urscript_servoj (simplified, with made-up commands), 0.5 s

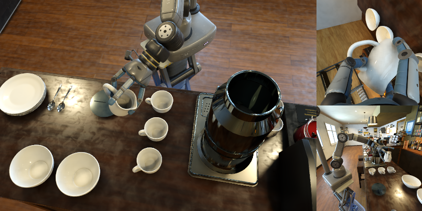R joints 41 17 92 -68 42 -32, 321 -447 291, 6 -88 -47, 85 29 -44, 55, tips 0 -12 123, 69 0 123, 0 57 127, -72 0 123. Torso joints 382. Camera 729 -554 938, -42 25 -87, 57 82 -4
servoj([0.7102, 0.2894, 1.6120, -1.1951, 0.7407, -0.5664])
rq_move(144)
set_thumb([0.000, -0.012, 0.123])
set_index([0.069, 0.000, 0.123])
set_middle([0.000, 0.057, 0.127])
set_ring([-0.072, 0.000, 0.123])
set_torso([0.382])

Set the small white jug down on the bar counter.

servoj([0.8939, 0.3851, 1.6721, -1.2598, 0.5838, -0.1486])
rq_move(174)
set_thumb([0.000, 0.003, 0.114])
set_middle([0.000, 0.032, 0.127])
